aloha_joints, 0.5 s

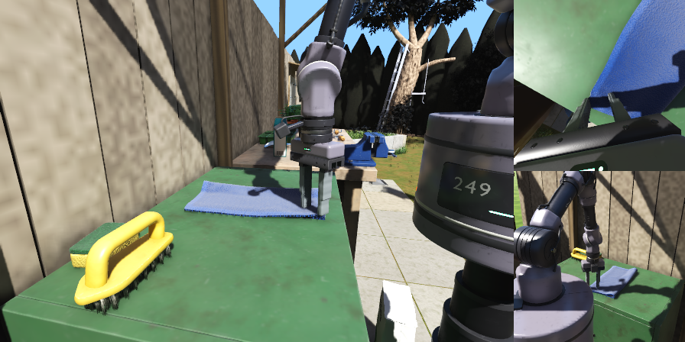R joints 37 48 118 -9 18 -39, 336 -235 25, -3 0 -100, 3 -100 0, 40. Torso joints 278. Camera 727 156 251, -51 -82 -26, -85 53 -1
[0.640, 0.832, 2.059, -0.152, 0.320, -0.686, 0.37, 0.278]

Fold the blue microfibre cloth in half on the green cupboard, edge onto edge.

[0.644, 0.864, 2.042, -0.157, 0.302, -0.676, 0.22, 0.278]
